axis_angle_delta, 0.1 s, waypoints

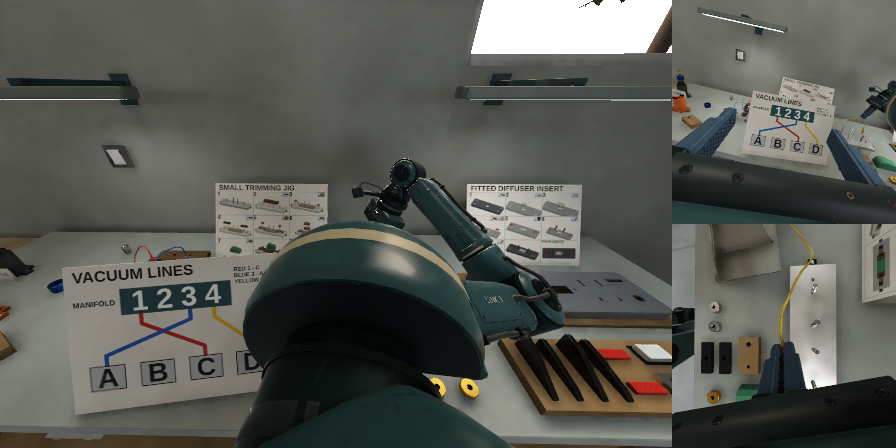R 56 -546 220, 38 16 -91, 37 -93 -1, 3. L 383 111 400, 28 -96 -7, -96 -28 -3, 110. Base. Head -79 32. Camera 46 -88 574, 16 -84 -52, -98 -18 0

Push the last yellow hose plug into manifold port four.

right position: -0.1 -0.1 0.0; rotation: -0.61 0.14 0.78 0.6; gripper: 0.0
left position: 0.0 0.0 -0.1
base: 0.0 0.0 0.0
head: 1.0 -0.4
